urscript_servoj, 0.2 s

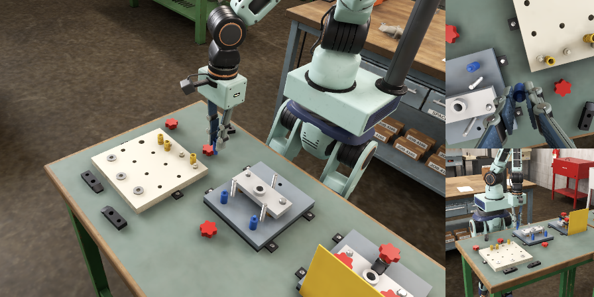R joints -32 26 -45 121 26 43 -29, 433 -44 1001, 1 0 -100, -1 -100 0, 17. Torso joints 424. Base. Camera 907 434 1543, -55 -53 -65, -73 68 7
servoj([-0.5599, 0.4473, -0.7848, 2.1058, 0.4595, 0.7531, -0.5069])
rq_move(224)
set_torso([0.424])
set_base([0.000, 0.000, 0.0000])

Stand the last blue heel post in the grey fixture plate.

servoj([-0.7341, 0.3519, -0.8360, 2.2082, 0.3921, 0.7308, -0.3589])
rq_move(255)
